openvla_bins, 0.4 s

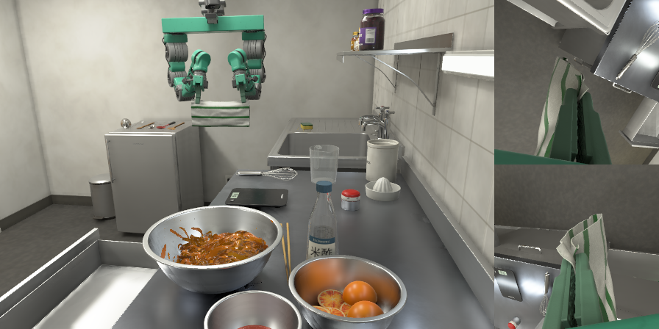R -253 -302 1916, -7 100 -7, -2 7 100, 2. L -15 -309 1918, 15 99 -7, -1 -7 -100, 3. Base. Camera 1360, -3 -96 -27

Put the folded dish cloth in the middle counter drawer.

128 128 128 128 128 128 0 128 128 128 128 128 128 15 125 115 117
